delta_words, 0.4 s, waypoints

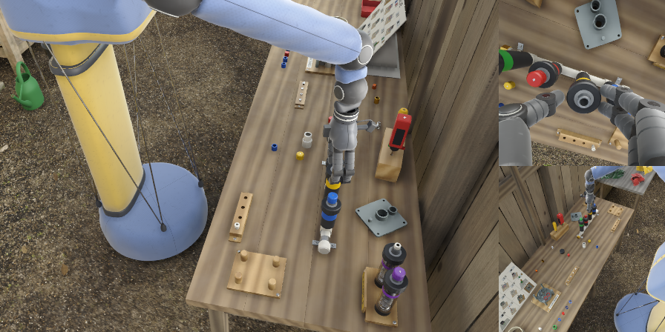R 240 831 835, 1 100 0, 7 0 -100, 54, tips 0 -39 177, 15 38 178, -15 37 178. Base. Camera 1019, 0 70 71, 100 0 0

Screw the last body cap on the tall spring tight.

R right 1 cw 1 close 6t500504500i500496500m500496500 B500500500
